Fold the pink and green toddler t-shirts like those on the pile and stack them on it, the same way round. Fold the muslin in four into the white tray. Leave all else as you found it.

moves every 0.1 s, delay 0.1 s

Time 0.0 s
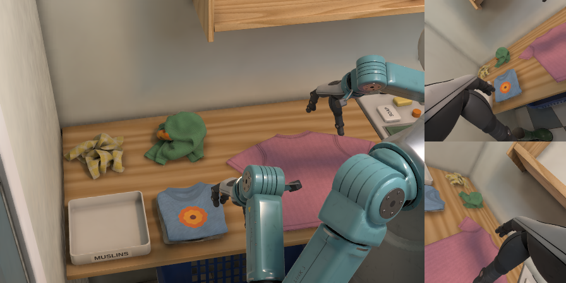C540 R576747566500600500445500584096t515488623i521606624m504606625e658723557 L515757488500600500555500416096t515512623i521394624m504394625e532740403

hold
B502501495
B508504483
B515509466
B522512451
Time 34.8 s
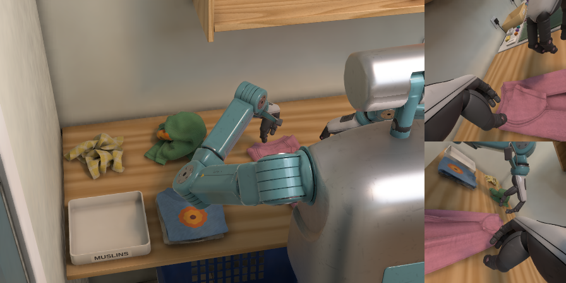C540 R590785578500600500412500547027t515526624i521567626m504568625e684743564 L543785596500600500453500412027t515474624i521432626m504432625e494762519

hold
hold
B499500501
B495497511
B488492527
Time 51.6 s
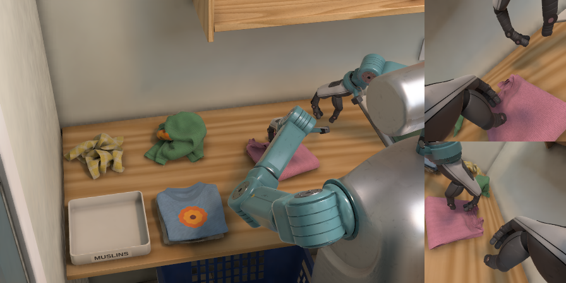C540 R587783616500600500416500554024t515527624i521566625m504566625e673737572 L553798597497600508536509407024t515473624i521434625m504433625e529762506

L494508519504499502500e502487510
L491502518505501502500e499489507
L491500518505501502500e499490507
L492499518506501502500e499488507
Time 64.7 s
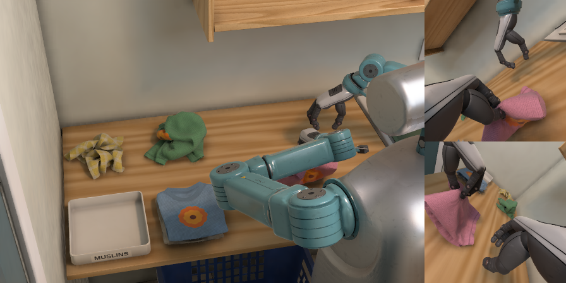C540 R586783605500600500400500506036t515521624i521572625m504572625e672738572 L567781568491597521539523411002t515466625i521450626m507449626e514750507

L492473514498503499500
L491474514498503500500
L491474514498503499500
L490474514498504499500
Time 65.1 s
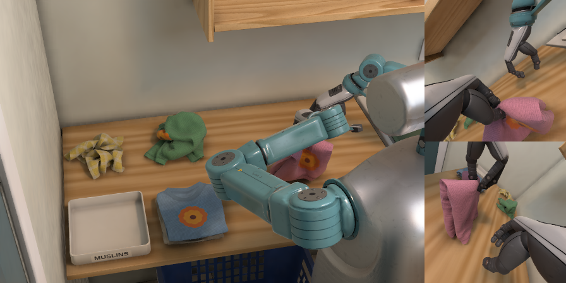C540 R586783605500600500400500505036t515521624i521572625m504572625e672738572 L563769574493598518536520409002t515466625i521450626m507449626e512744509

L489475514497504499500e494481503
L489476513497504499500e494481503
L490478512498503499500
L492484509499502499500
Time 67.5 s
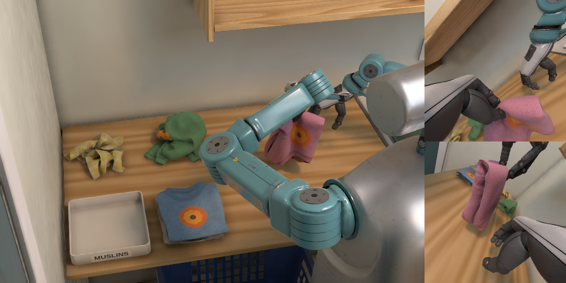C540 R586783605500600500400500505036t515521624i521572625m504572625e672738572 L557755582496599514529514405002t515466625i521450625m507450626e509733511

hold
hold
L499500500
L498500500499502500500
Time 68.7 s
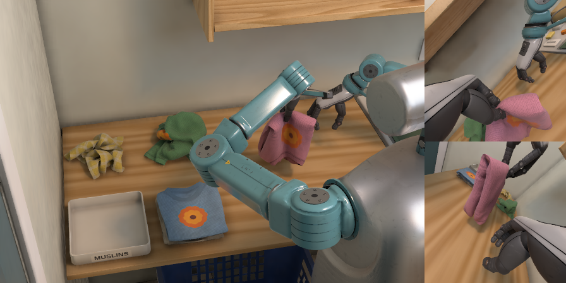C540 R586783605500600500400500505036t515521624i521572625m504572625e672738572 L551754581498600505506505400002t516467625i521450625m507450626e504732507

L484498500493517501500
L485498500493517501500
L486498500493517500500
L486499499493517500500
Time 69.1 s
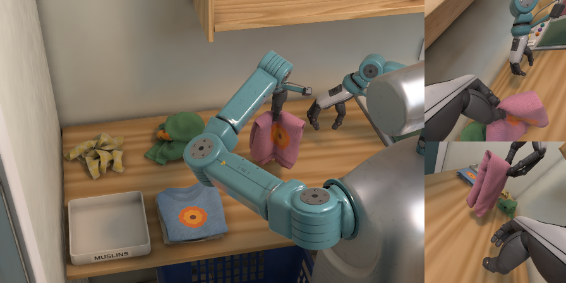C540 R586783605500600500400500505036t515521624i521572625m504572625e672738572 L545754581497600495481494402002t516467625i521450625m507450625e501729505

L486499499494517501500
L486499499494518502500
L487499498495518503500
L488499498496518504500
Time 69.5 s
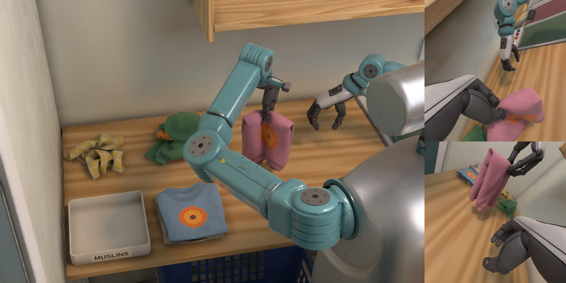C540 R586783605500600500400500506036t515521624i521572625m504572625e672738572 L538753580493599487457485411001t517467625i521450625m507451625e500727505

L488499498496518505500
L488499498496518505500
L488500498497517505500
L488500498497517505500
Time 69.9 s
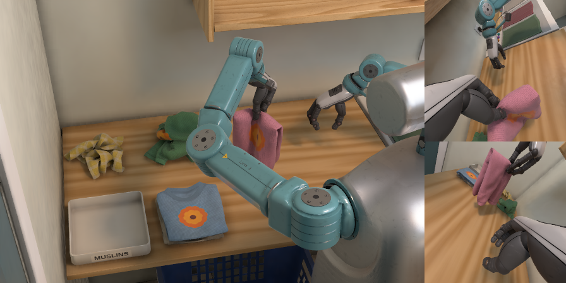C540 R586783605500600500400500506036t515521624i521572625m504572625e672738572 L533753579483597484436477426001t517467626i521450625m507451625e502724507

L488500498496518505500
L488500498496518505500
L488500497496518504500
L488500497497518504500
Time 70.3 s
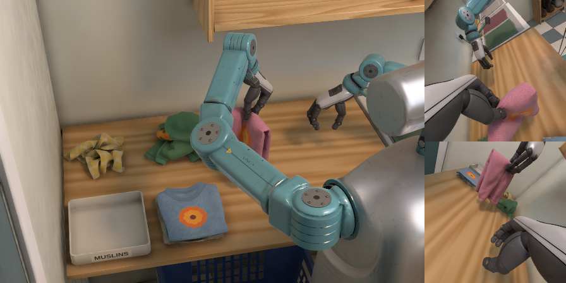C540 R586783605500600500400500505036t515521624i521572625m504572625e672738572 L527753578472595485422469446001t517467626i521450625m507451625e504721509

L488500497497517505500
L488500497496517505500
L487500497496518505500e506490504
L486500497497518505500e504492502
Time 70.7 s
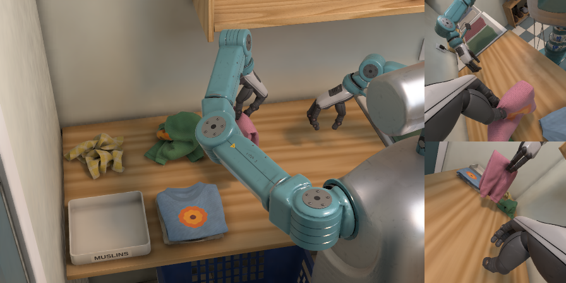C540 R586783605500600500400500505036t515521624i521572625m504572625e672738572 L522753577463592489413461470001t518467626i521450625m507451625e507719511

L486500496499518505500e500495500
L487500495500518505500e496497497
L487500495501518505500
L486501495501518505500
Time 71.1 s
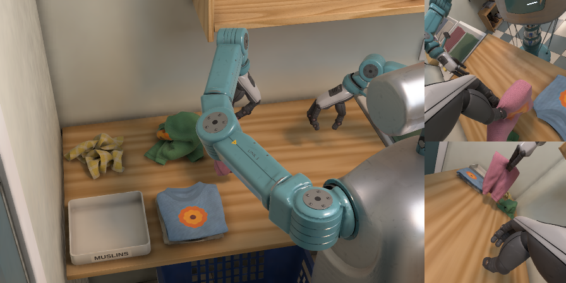C540 R586783605500600500400500505036t515521624i521572625m504572625e672738572 L516753575454589499411454494001t518467626i521450625m507451625e507716511

L485500495501518505500
L485500494501518504500
L485500494501517504500
L484501494501517505500
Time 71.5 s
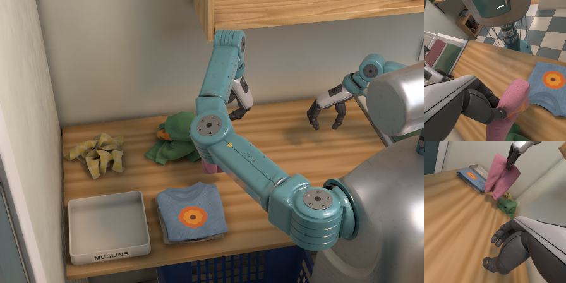C540 R586783605500600500400500505036t515521624i521572625m504572625e672738572 L509753574450586513416449517001t518467626i521450625m507452625e503716509

L484501494501518505500
L484501494501518505500
L484500494501518505500
L483500494501518505500
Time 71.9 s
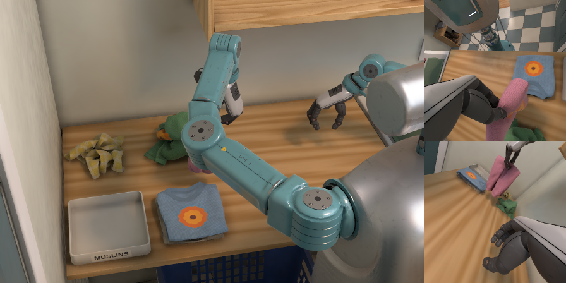C540 R586783605500600500400500505036t515521624i521572625m504572625e672738572 L502753572450582528427442537001t518467626i521450625m507452625e499717505

L483500493501518504500
L483501493501518503500
L482501494501518502500
L482501494502518502500
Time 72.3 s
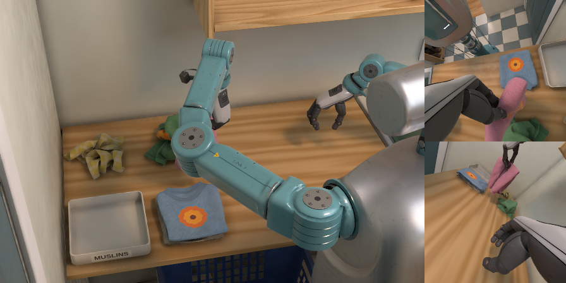C540 R586783605500600500400500505036t515521624i521572625m504572625e672738572 L495753569455578543443438553001t518467626i521450625m507452625e494717500

L482501493502518501500
L481502493502518501500
L482502494502516501500t501462482e489498484
L484502495501515501500
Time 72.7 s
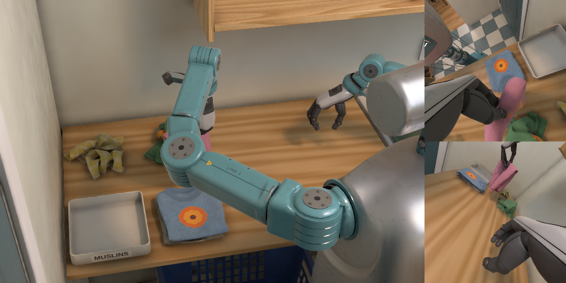C540 R586783605500600500400500505036t515521624i521572625m504572625e672738572 L488754567467576555459435564001t519467626i521450625m507452625e488718493

L487501495501513501500
L489501496501511501500
L490501497501508501500
L493501497501506501500
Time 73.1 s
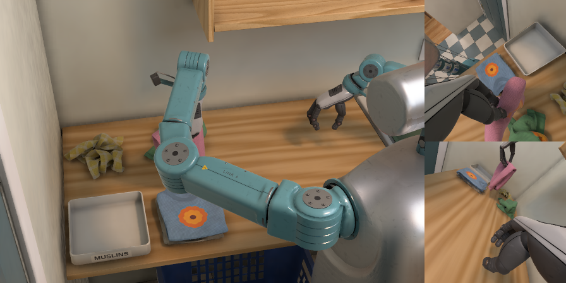C540 R586783605500600500400500506036t515521624i521572625m504572625e672738572 L482754565476575562473434570001t519467626i521450625m507452625e485718488

L495500498501504500500
L497500499500503500500
hold
hold
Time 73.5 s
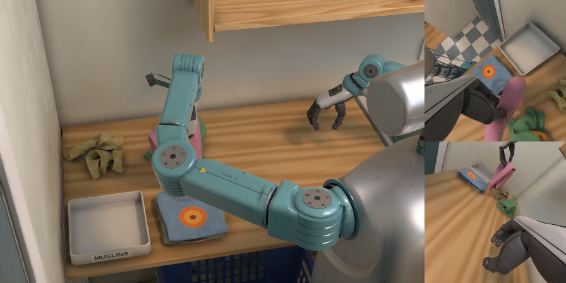C540 R586783605500600500400500505036t515521624i521572625m504572625e672738572 L481755565480574564477433571001t519467626i521450625m507452625e484718486

hold
hold
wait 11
L501500500500503500500
L502500500500505500500
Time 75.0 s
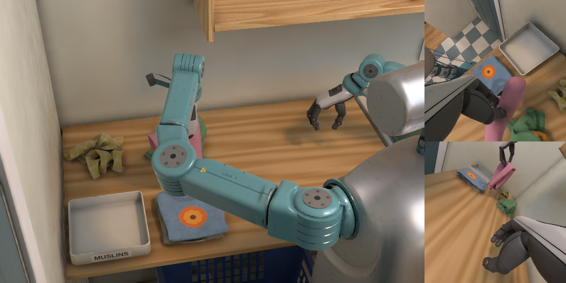C540 R586783605500600500400500505036t515521624i521572625m504572625e672738572 L481755565479575563477433571001t519467626i521450625m507452625e484718486

L503502498500508500500
L504503496500511500500
L504504494500513500500
L504506493501514500500
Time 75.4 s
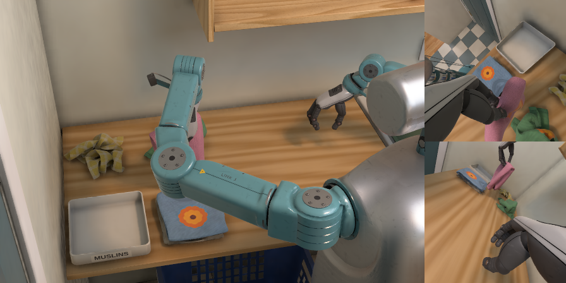C540 R586783605500600500400500505036t515521624i521572625m504572625e672738572 L482755564487575565485433573001t519467626i521450625m507452625e483719484

L505508491501513500500
L505509488501513500500
L505512485502513500500
L505516482502513500500e491504475
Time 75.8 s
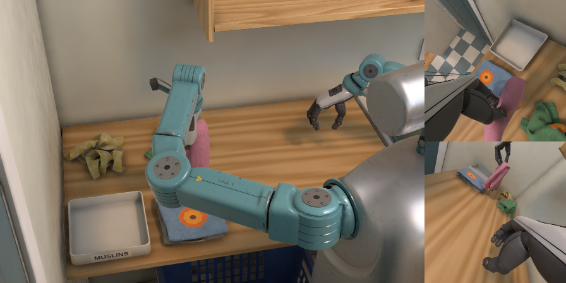C540 R586783605500600500400500505036t515521624i521572625m504572625e672738572 L485758560500574568499432574001t519467626i521450625m507452625e481721479

L505518479502510500500e491501473
L505519477503506499500e491495470
L505521475503503499500e492496468
L505521475503502499500e494501469
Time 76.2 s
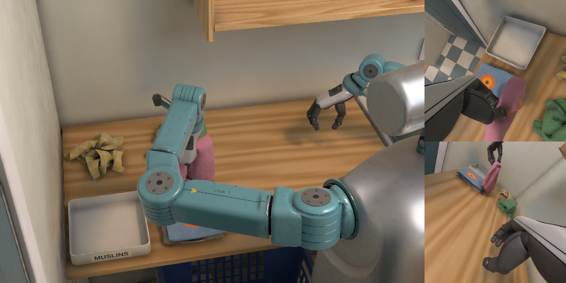C540 R586783605500600500400500505036t515521624i521572625m504572625e672738572 L487766552510571570510430570000t519467626i521450625m507452625e477721467

L504518480502501499500
L503512486502501500500
L502506493
L500502498500500500500
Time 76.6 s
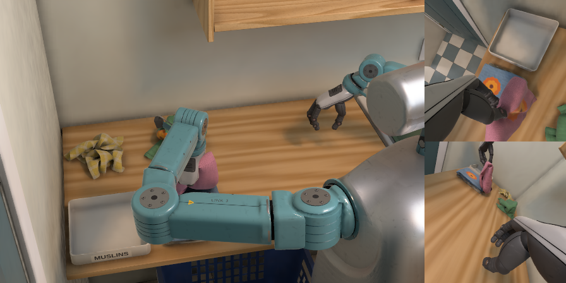C540 R586783605500600500400500505036t515521624i521572625m504572625e672738572 L489773543512568572511427567000t519467626i521450625m507452625e476722457

hold
hold
hold
hold
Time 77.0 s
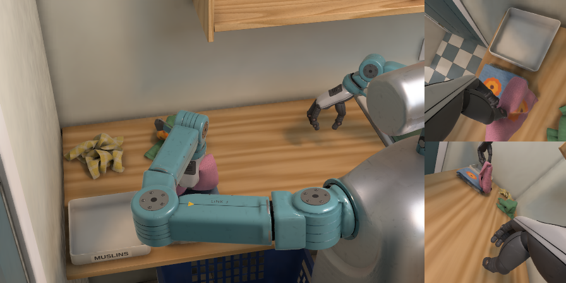C540 R586783605500600500400500505036t515521624i521572625m504572625e672738572 L489774543512568572511427567000t519467626i521450625m507452625e475722456

hold
L501503496
L502508490501500500500
L502513485502499500500
L503516482
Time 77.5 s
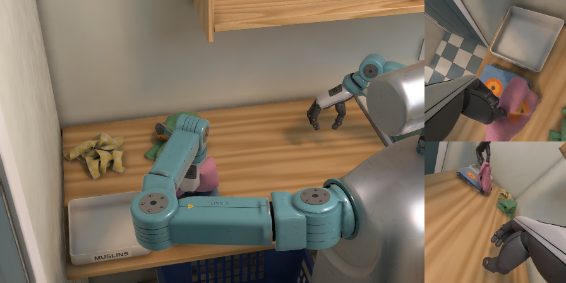C540 R586783605500600500400500505036t515521624i521572625m504572625e672738572 L490776540511567573510426567000t519467626i521450625m507452625e475723454

L504518480502499499500
L504519480
L503519481502499500500
L503519482502499500500
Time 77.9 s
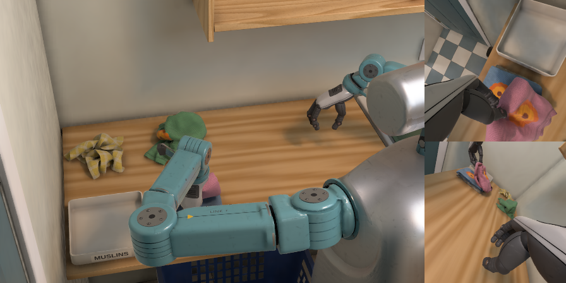C540 R586783605500600500400500505036t515521624i521572625m504572625e672738572 L492784532511565575509424565000t519467626i521450625m507452625e475724445

L504520482503499499500
L504520483
L503516486502500500500
L502512490
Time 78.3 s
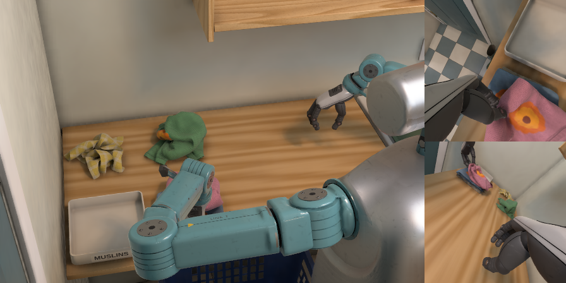C540 R586783605500600500400500505036t515521624i521572625m504572625e672738572 L493792525510562577507422562000t519467626i521450625m507452625e476724438

L501507494
hold
hold
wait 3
L499500501
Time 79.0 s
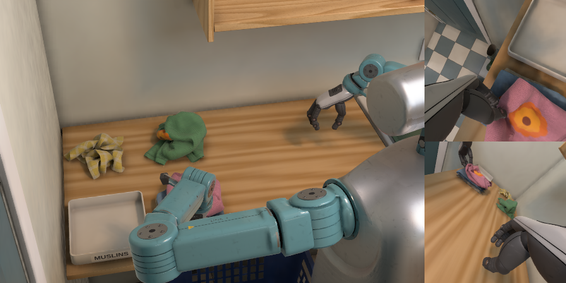C540 R586783605500600500400500505036t515521624i521572625m504572625e672738572 L493794523510562578508421561000t519467626i521450625m507452625e477724435

hold
hold
hold
L500501498503498500500
L499501497505497500500
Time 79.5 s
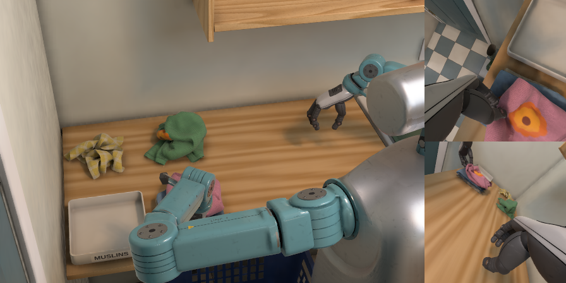C540 R586783605500600500400500505036t515521624i521572625m504572625e672738572 L493794523510562578508421561000t519467626i521450625m507452625e477724436

L499502494507496500500
L499502493508496499500
L498502493509495499500
L498502493509495500500
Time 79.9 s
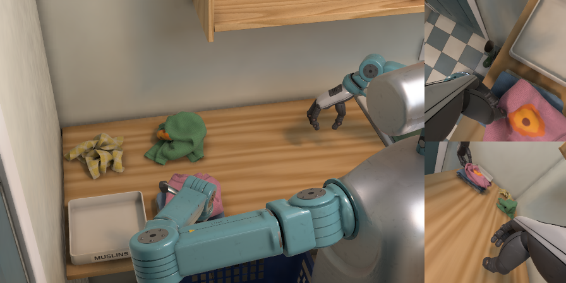C540 R586783605500600500400500505036t515521624i521572625m504572625e672738572 L493794521506554584504416554000t519467626i521450625m507452624e478723430

L498503493509495500500
L498502493509495499500
L498502494507496499500
L499501496506497500500
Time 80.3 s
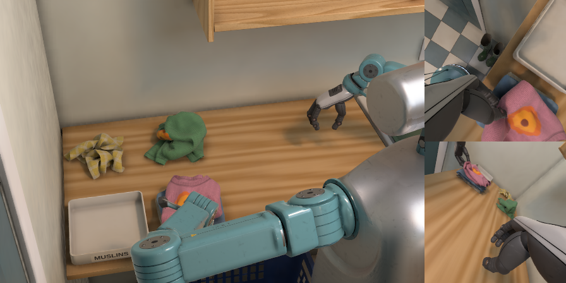C540 R586783605500600500400500505036t515521624i521572625m504572625e672738572 L492795519500542591500409542000t519467626i521450625m507452624e479721425

L500501498
L500501499
hold
hold
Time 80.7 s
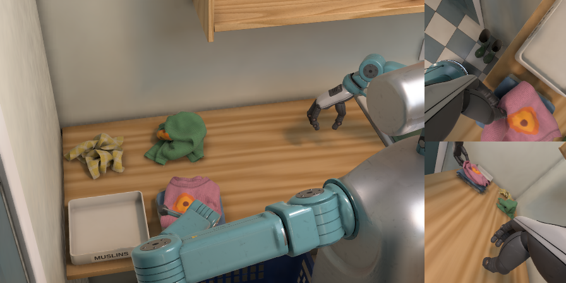C540 R586783605500600500400500505036t515521624i521572625m504572625e672738572 L491795518497537593499407537000t519467626i521450625m507452624e480720423

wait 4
L500499500499500500500t501465485i498520490m498507496
L500499499497500500500t498482493i500502499m498497499
L501499499496500500500t497502498i500487500m498487500
L501498500497500500500t497510499i500482499m500483501
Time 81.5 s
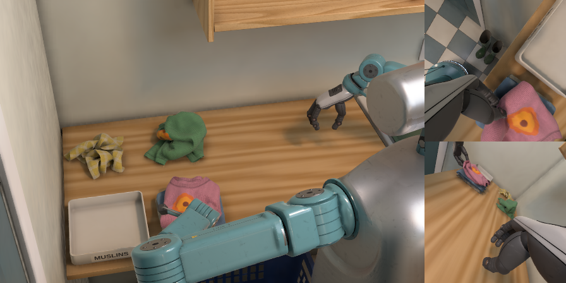C540 R586783605500600500400500505036t515521624i521572625m504572625e672738572 L491795517497539592499408539001t518466625i521449626m505451624e480720423

L500499500497500500500t498513500i500484498m500484501
L499499500496500500500i500490499m500484501
L499501499496500500500t500503500i500492501m500485501
L500501499496499500500i500493501m500487501
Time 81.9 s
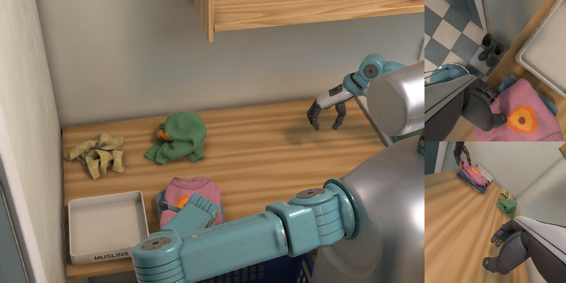C540 R586783605500600500400500505036t515521624i521572625m504572625e672738572 L491794517497544590499410544026t515476624i521434624m504435624e480720424

L500501496496499499500t500499500i500494501m500490502
L501500491495498499500i500495501m499491503
L502498485491496500500m499493503
L503493484489495500500i500498501m500501501
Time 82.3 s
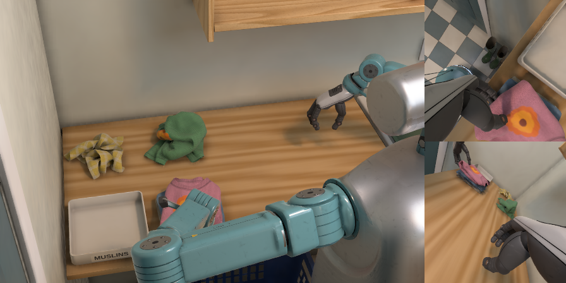C540 R586783605500600500400500505036t515521624i521572625m504572625e672738572 L492794515496550587497413549034t515476624i521429625m504424625e480720424

L502488487488494499500i500502500m500507499
L501485491488492498500i500504500m500507499
L500482495488491498500
L500478497489490498500m500502500
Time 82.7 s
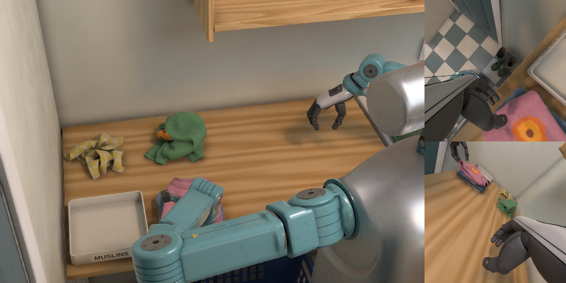C540 R586783605500600500400500505036t515521624i521572625m504572625e672738572 L492790509490564576491423563032t515476624i521429625m504428625e479719425

L500477499490489498500
L499478501491488498500
L499479503493488497500
L499480505494487497500
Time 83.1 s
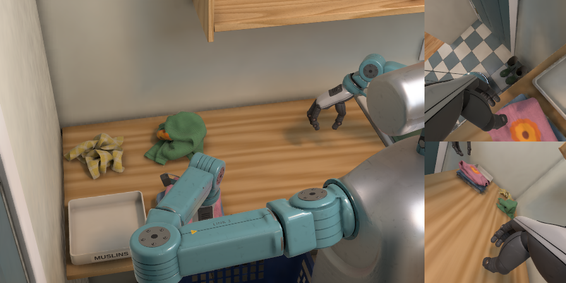C540 R586783605500600500400500506036t515521624i521572625m504572625e672738572 L492781508480575563478434571030t515476624i521431625m504430625e478720430

L498482508494487497500
L498483511494487497500
L497483513494487497500e497499526
L497484514495488498500e497497524
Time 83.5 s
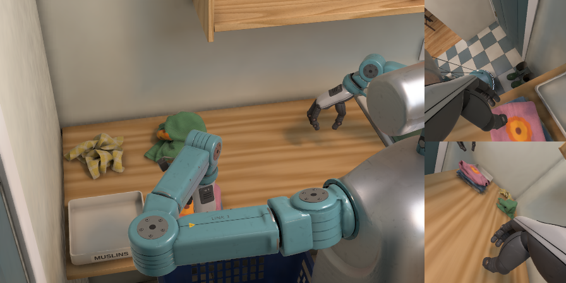C540 R586783605500600500400500506036t515521624i521572625m504572625e672738572 L491773510473581552461441571030t515476624i521431625m504430625e476721439

L498488511496491499500
L499493508498494499500
L500497504499497499500
hold
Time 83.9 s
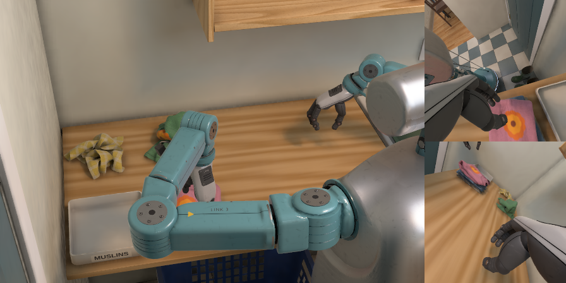C540 R586783605500600500400500505036t515521624i521572625m504572625e672738572 L490768515469585543450447568030t515476624i521431625m504430625e475720447

L500500500
hold
hold
R498500499 L500500501500498500500t500503500i500497500m500497500
R495500498500501500500e497496501 L500500503499497499500t500509500i500491500m500492500
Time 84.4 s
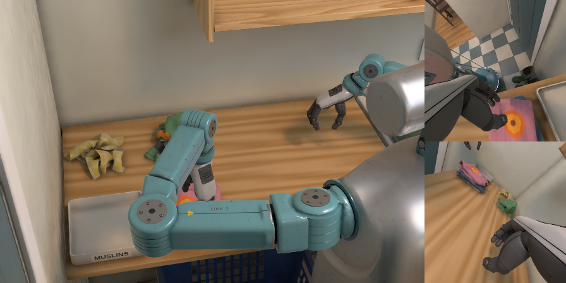C540 R586783605500600500400500506036t515521624i521572625m504572625e672738572 L490768515469585542449447568031t515476624i521431625m504430625e475720448

R490499497500502500500 L500500505498494497500t500514500i500486500m500487500
R486499496500503500500 L499500507497491496500t500517500i500484500m500484500
R482499494500504500500 L499500509496489495500t500518500i500483500m500483500
R480498494500504500500 L499499510495488495500t500517500i500483500m500482500
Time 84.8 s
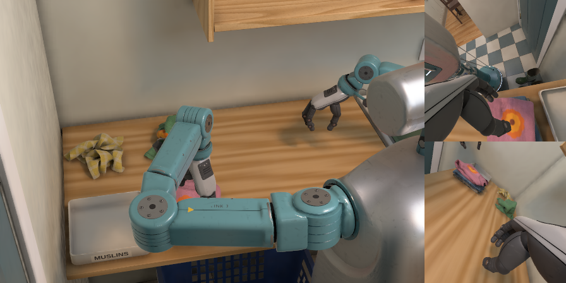C540 R581783603500600500400500509036t515521624i521572625m504572625e670737572 L489768517468588536440452564063t515492624i521414626m504414625e475720451

R480498493500504500500 L500499509495487495500t500516499i500484499m500483500
R481499492500505500500 L500500509495487495500t500512498i500490498
R481499491500505500500 L500500509496487495500
R480499492500504500500 L500500508496487494500
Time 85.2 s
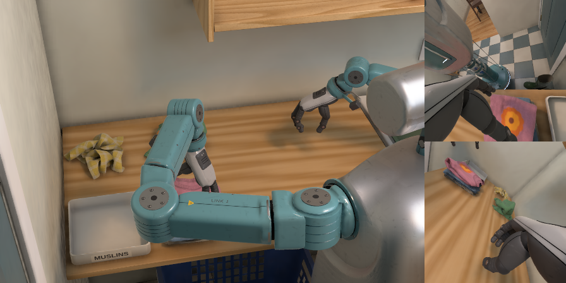C540 R573782600500600500401500516036t515521624i521572625m504572625e664737573 L489768521470593523425462554096t515511623i521397625m504395626e475721457

R481499492500504500500 L499500507496487494500t500501500
R481500491500504500500 L499500507496488494500
R481500491501505500500 L499501507497488493500
R481500491501505500500 L499502506498488493500
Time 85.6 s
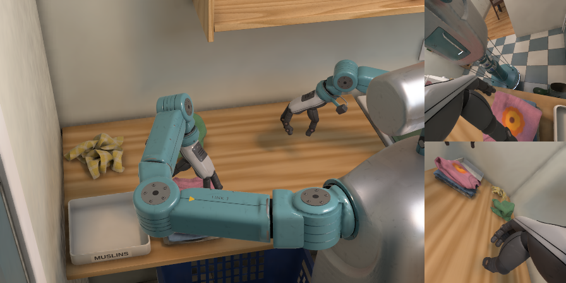C540 R564782596501600500402501522036t515521624i521572625m504572625e658738573 L489768523475596512413472541096t515513623i521398625m504394626e476722462

R481500490500505500500 L499504505499487493500
R482500490500505500500 L499505505499487493500
R482500490500505501500 L499506506498488492500
R482500489500505501500e485498499 L499507506498488492500
